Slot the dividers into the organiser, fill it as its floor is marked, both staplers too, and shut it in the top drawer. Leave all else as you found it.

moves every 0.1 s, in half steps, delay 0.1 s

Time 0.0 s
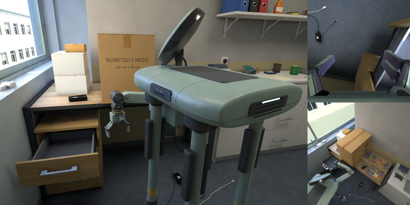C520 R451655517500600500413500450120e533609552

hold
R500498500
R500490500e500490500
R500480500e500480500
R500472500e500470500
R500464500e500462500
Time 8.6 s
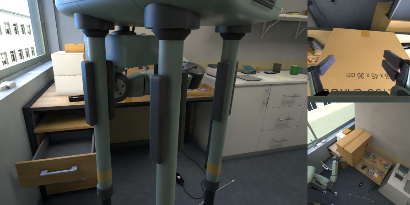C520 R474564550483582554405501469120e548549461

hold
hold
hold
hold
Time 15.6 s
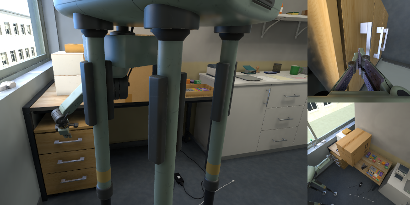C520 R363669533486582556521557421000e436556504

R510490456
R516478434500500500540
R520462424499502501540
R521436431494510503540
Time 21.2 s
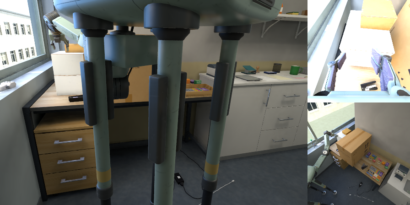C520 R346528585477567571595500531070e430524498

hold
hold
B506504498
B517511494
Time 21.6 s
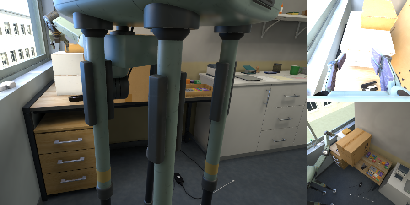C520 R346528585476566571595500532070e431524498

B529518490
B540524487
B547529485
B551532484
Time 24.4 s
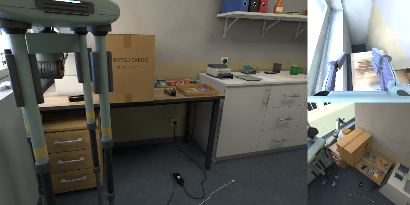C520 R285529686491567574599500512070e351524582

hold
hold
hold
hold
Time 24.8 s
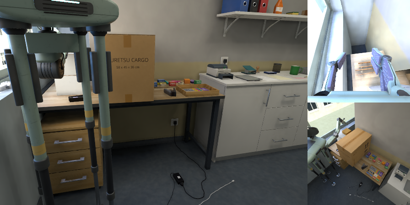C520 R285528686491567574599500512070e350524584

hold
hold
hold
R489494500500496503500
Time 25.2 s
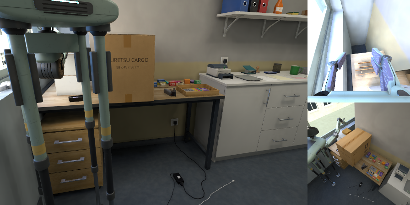C520 R285528687491567574599500512070e350524584

R470480501503488508500
R449462500508480517500
R429444497513472524500e489502500
R414422496517466528500e482502496
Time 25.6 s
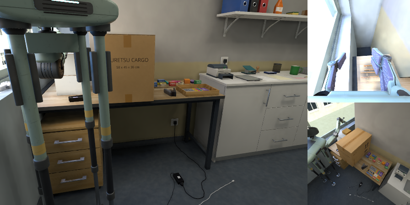C520 R277523687478562575597508523070e349524584

R405402493523462537500e477500497
R409382491528464542500e480502494
R419366490531466548500e479504493
R432350489537468554500e476504493
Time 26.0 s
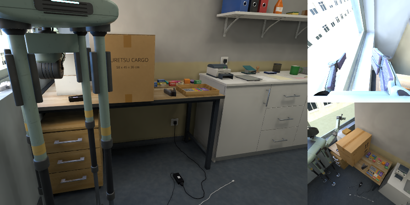C520 R257500685443538573582526550070e343523582

R458344491540476559500e479508496
R486348500540486562500e480508494
R516362510535496564500e477510494
R540386520531506562500e475512497
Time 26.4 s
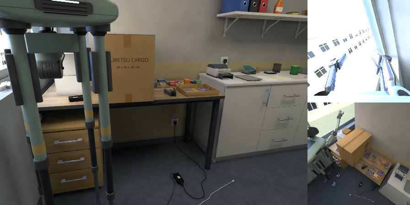C520 R250467684426490566558540571070e338523580

R557416531523514559500e476512493
R568446540516522555500e475512494
R569476544507526547500e477510494
R565500542501528541500
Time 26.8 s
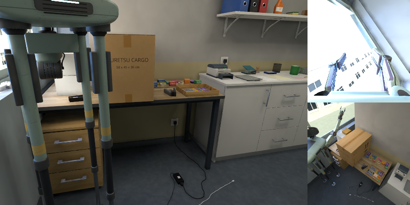C520 R262451690446452570548551572070e333525578

R558518541496526535500
R549528535493524527500
R537526525493520518500
R523524517493514513500
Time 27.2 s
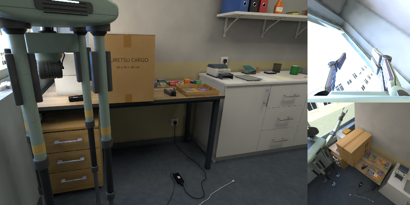C520 R274455699472445579546564561070e329526577

R511514508496508507500
R506506503
hold
hold
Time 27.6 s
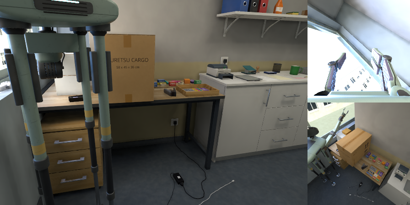C520 R277457700478446581546567557070e328527577

hold
hold
R503498500500500503500
R513492499499504507500
R525486500499508510500
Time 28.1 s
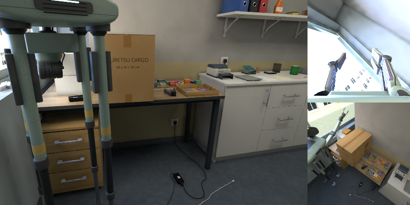C520 R277457700479446582546568557070e328527577

R538482499499512516500
R551484500494516523500
R561492501489518525500
R571506506482522527500
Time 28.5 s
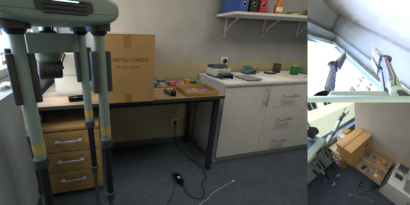C520 R287454700495447585541576550070e327525576

R581528513476524530500
R576552514467524530500
R572582516456522530500e480496486
R557608514449518528500e479494482
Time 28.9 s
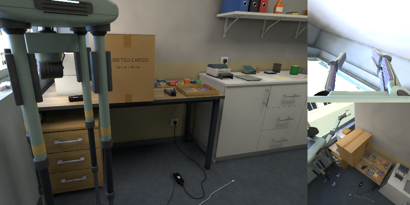C520 R303462703519468593530592526070e324525574

R538636510441512525500e479496484
R516654501435506523500e483498486
R492668489432498520500e479496487
R467668476431488515500e482496484
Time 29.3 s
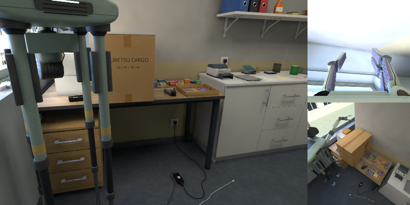C520 R310492705527515595513597481070e319525571

R448664462432480514500e483496489
R439650450436478513500e489496489
R431636442442474513500e487496490
R431614439449472511500e490496490
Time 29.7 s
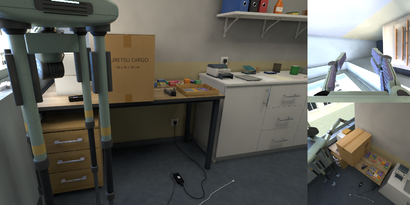C520 R298527696510560579510579439070e314526567

R435594441458474508500e493498493
R446570449467478507500e494498494
R460550460476484507500
R477528475484490504500
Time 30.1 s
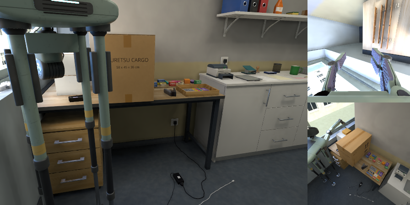C520 R285546684493580560519560422070e311526565

R490514487
R497504497497498500500
hold
hold
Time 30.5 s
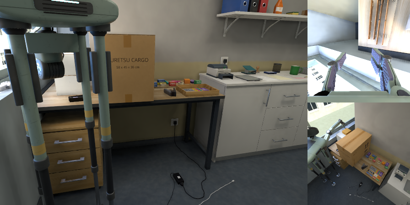C520 R283549682490583555521556420070e311526565

R501524499494500500460
R503552497490498499460
R504574499487498499460
R504580496484498499460
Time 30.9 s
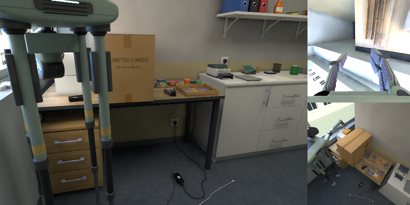C520 R283556681490586551522552417061e311528566

R504578496484498499467
R503576494486498497500
R504572493489498497500
R504566490490498499500e494522497
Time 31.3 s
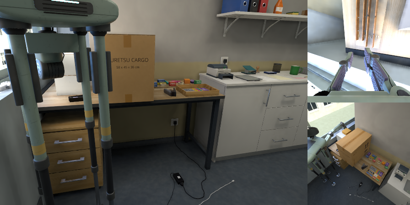C520 R284573680490591541524542412026e314535570

R504558490494500500500
R504558490494500500500
R504560490494500500500
R504558490494500500500
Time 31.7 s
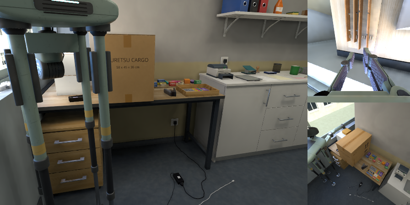C520 R285586678490593536525537411024e311540569

R504552490
R504540493497500500500
R503524494497500500500
hold
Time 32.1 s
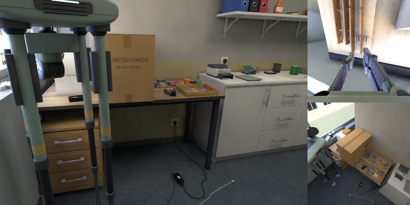C520 R286597676490594533524535410024e309546567

hold
hold
R499512501
R499526501499500499500
R500532503
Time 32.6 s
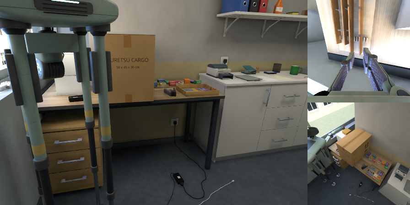C520 R286598676490594533525535409024e309547567

R499528504
R500524506
R499524507e508506508
R497524508e513504510
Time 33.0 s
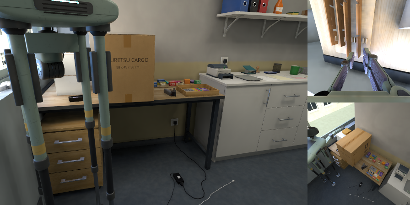C520 R285604677491594533525534409024e310550569

R497520508
R500514503
hold
hold
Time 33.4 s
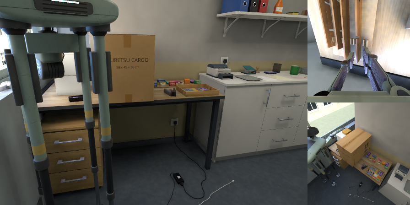C520 R285609679491594533525534409024e313551571

R499498501500500500476
hold
hold
hold
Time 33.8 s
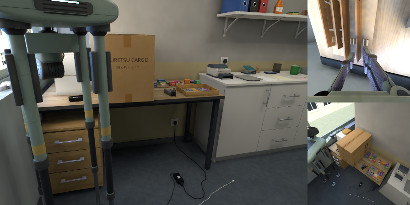C520 R285609679491594533525534409020e313551571

hold
hold
hold
hold
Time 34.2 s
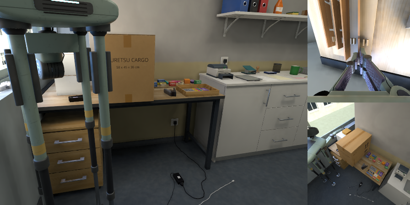C520 R285609679491594533525534409003e313551571

hold
hold
R500498500
R500484500
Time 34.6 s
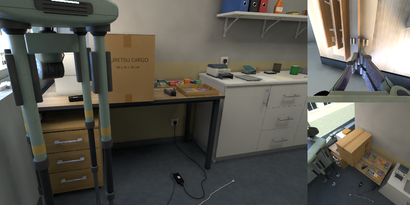C520 R285609679491594533525534409003e313551571

R500468500
R500462500
R500464500
R500464500
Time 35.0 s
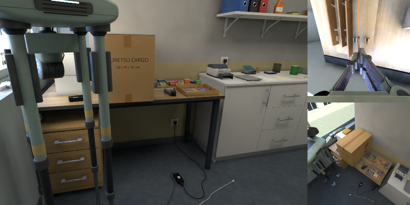C520 R285603679491594533525534409003e313549571

R501466499
R501480501
hold
R500500500
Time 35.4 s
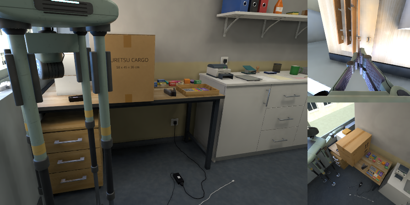C520 R285596679491594533525534409003e314546572

hold
hold
R499470501501500499500
R496438501504500499500
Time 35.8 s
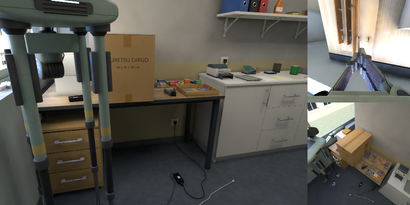C520 R285596679491594533525534409003e314545571

R497412500504500499500
R497404500506500500500
R497394500510500501500e496446487
R496392499517500503500e473448470
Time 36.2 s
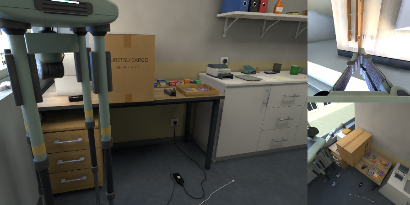C520 R284579679492593536525537410003e315538572

R499384499524502504500e456454450
R500382497531502506500e445462436
R503378494535502510500e443462429
R506378489538502510500e446466429
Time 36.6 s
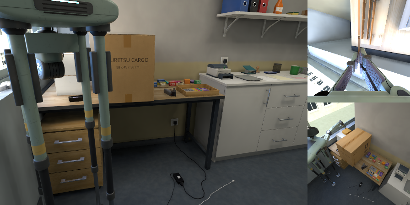C520 R284555679488585551523552418003e307527562

R513384479540502509500e448470419
R518388465542500511500e446474407
R530396453544500513500e449478398
R544404448544500513500e459480402
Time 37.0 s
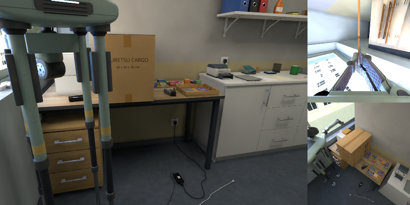C520 R286529674482565574517576437003e295520544

R561412459535500510500e476492439
R575418476525500506500e494498483
R583430496514500503500e508500520
R591434509508500503500e520500545
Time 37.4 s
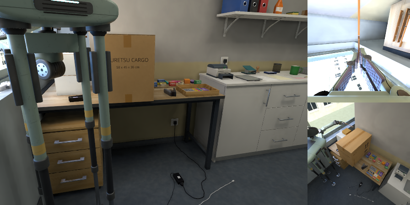C520 R298509665477541588511591460003e290518530

R590438514507500501500e528502562
R583444513507500501500e531494554
R565456509e527494541
R547468507504500501500e520504537
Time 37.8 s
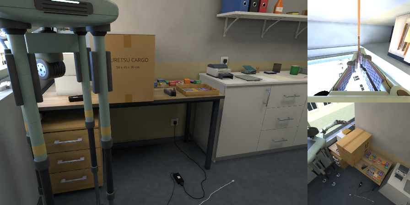C520 R318495667477536590509593465003e295517541

R524484504e510508521
Re503506508
hold
hold
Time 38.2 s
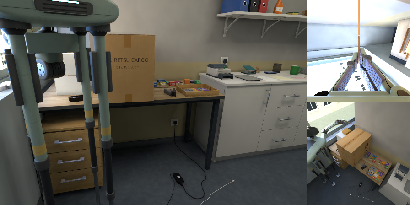C520 R324491668476534591509594467003e298518546

B499500500
B495498500
B488494500
B480490499
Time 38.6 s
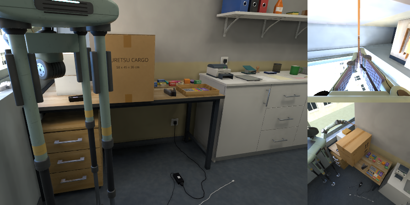C520 R325491667477534591509594467003e299518546

B472487499
B465483499
B458479499
B451476498
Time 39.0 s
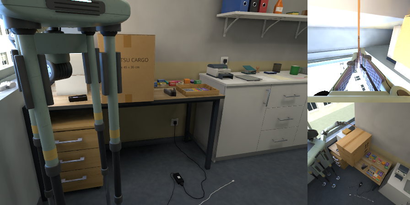C520 R338491660477534591509594467003e310518540

B446475498
B443473498
B441471499
B439471498
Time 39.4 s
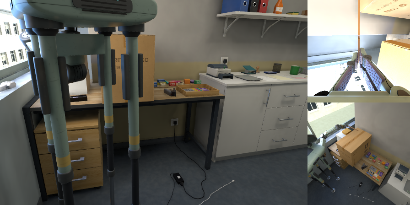C520 R363491648477534591509594467003e333518529

B437470498
B439471498
B442472498
B443473498
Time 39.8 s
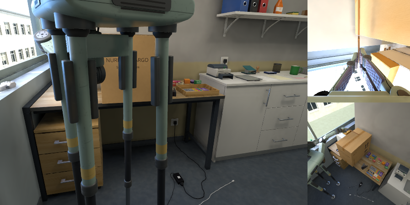C520 R391491634478534591508594467003e360518515

B447474499
B452476499
B458480499
B464483499
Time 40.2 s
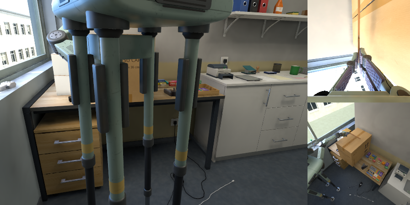C520 R414491623478534591508594467003e383518503

B471486499
B479490499
B488494499
hold
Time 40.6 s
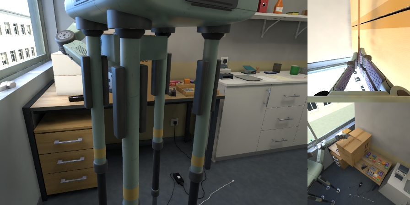C520 R426491617478534592508594467003e397518496

B499498500
B498494500
B496490500
B494486499
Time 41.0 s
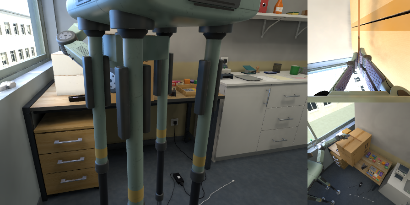C520 R427491617479534592508594467003e399518496

B493482499
B492478499
B491474499
B490472499
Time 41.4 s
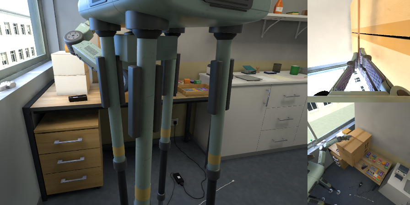C520 R437491620479534592508594467003e407518498

B489469499
B488467499
B487464498
B486461498
